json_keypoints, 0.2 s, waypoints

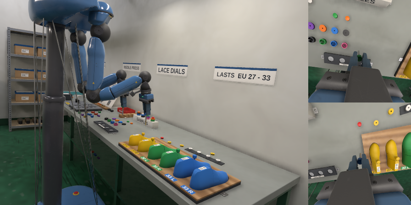R 351 -360 178, 16 -2 -99, 0 -100 2, 16. L 340 -71 172, 16 -1 -99, 0 -100 1, 16. Base. Camera -376 -1392 436, 59 79 -15, 80 -59 9
{"right": {"points": [331.6, -358.2, 296.6, 350.8, -341.9, 177.9, 350.9, -378.2, 178.5]}, "left": {"points": [320.8, -70.0, 290.9, 339.8, -89.6, 172.7, 339.7, -53.3, 172.2]}, "base": [0.0, 0.0, 0.000]}

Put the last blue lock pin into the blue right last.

{"right": {"points": [331.0, -358.7, 296.7, 350.3, -350.3, 178.2, 350.3, -370.7, 178.5]}, "left": {"points": [320.2, -70.5, 291.2, 339.2, -82.1, 172.8, 339.2, -61.8, 172.6]}, "base": [-2.4, -40.8, 0.001]}
